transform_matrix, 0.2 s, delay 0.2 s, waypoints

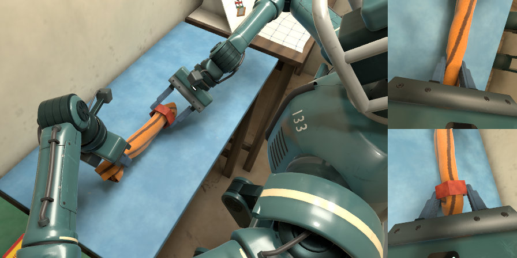R 420 -6 64, 41 64 -65, 85 -1 52, 55. L 424 167 78, -14 -35 -93, -99 0 15, 27. Base. Camera 139 438 654, 25 -58 -77, -87 -49 8
right matrix: -0.325 0.852 0.410 0.420 0.770 -0.014 0.638 -0.006 0.549 0.523 -0.652 0.064; gripper: 0.055
left matrix: 0.051 -0.989 -0.136 0.424 -0.937 0.000 -0.350 0.167 0.347 0.145 -0.927 0.078; gripper: 0.027
base: 0.000 0.000 0.000

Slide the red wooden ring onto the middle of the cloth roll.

right matrix: -0.342 0.834 0.432 0.419 0.770 -0.014 0.637 0.008 0.538 0.551 -0.638 0.066; gripper: 0.045
left matrix: 0.051 -0.989 -0.137 0.424 -0.936 0.000 -0.352 0.168 0.348 0.146 -0.926 0.077; gripper: 0.020
base: -0.001 0.000 0.000
